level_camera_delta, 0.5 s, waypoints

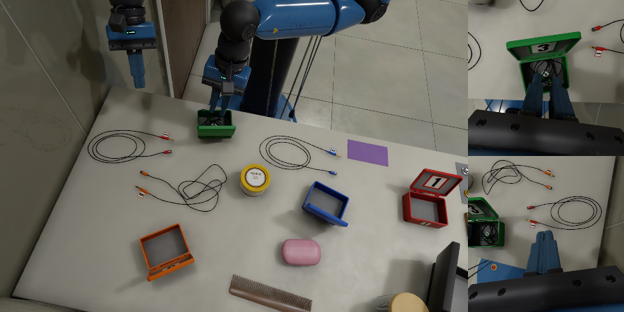R -168 569 477, 8 83 -56, -98 -3 -19, 0. L 14 623 454, -14 97 -19, -96 -8 26, 15. Base. Camera 714, 7 89 46, 100 -8 0

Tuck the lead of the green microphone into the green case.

R500500500500500500505 L496510487510543485500 B500500500
